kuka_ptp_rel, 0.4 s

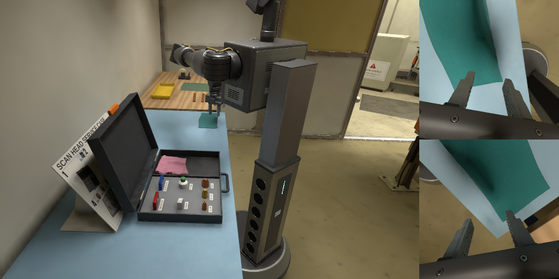R joints 90 20 -113 94 -65 0 49, 521 -157 88, -2 4 -100, 91 41 0, 52. L joints 89 -6 -111 96 -67 -5 125, 423 -34 86, 1 -4 -100, -92 -40 0, 46. Torso joints 848. Base. Camera -720 915 697, 69 -55 -47, -61 -79 3

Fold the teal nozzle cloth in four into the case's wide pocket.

R: PTP_REL {A1 -2.86, A2 1.06, A3 5.57, A4 5.16, A5 -1.75, A6 -4.90, A7 27.46}
L: PTP_REL {A1 2.03, A2 2.13, A3 -2.69, A4 -6.46, A5 6.21, A6 5.83, A7 -31.58}
L: GRIP(52.4)
